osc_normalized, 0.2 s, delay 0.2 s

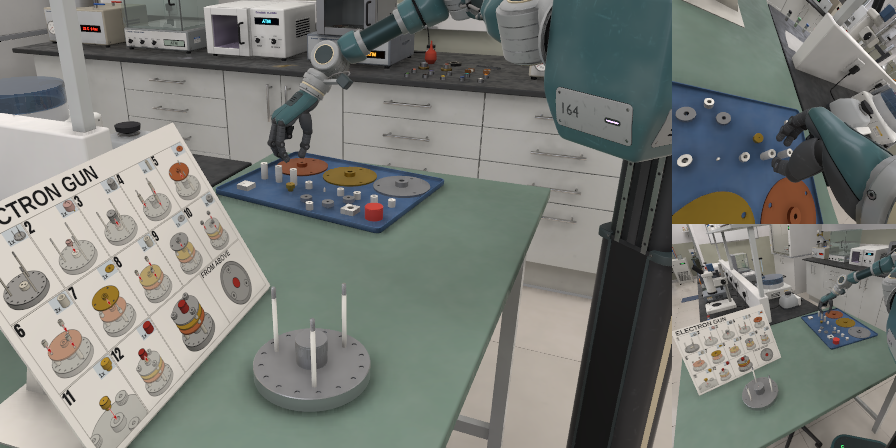R 284 -643 78, 0 0 -100, 100 3 0, 25, tips 15 27 124, 24 67 126, 6 67 125, -10 40 66, -22 39 60. Base. Camera 805 635 523, -40 -82 -41, -90 44 -1

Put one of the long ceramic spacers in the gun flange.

[0.000, 0.000, 0.000, 0.000, 0.000, 0.000, 0.47, 0.000, 0.000, 0.000, 0.000, 0.000, 0.000, 0.000, 0.000, 0.000, 0.000, 0.000, 0.000, 0.000, 0.000, 0.000, 0.000, 0.000, 0.000]
